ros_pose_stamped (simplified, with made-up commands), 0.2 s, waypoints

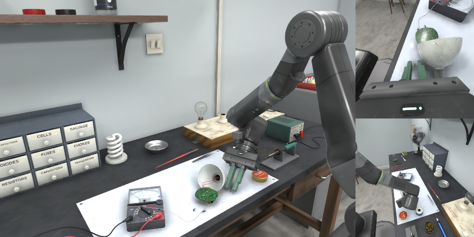R 123 -376 16, 67 22 -71, 31 -95 -1, 14. Camera 663 102 500, -54 -77 -33, -81 58 -3
pose: {position: {x: 0.1228, y: -0.3763, z: 0.0162}, orientation: {x: -0.912, y: -0.142, z: -0.379, w: 0.062}}
gripper: {position: 0.0144}

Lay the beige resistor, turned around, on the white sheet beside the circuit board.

pose: {position: {x: 0.1230, y: -0.3769, z: 0.0157}, orientation: {x: -0.912, y: -0.140, z: -0.381, w: 0.057}}
gripper: {position: 0.0004}
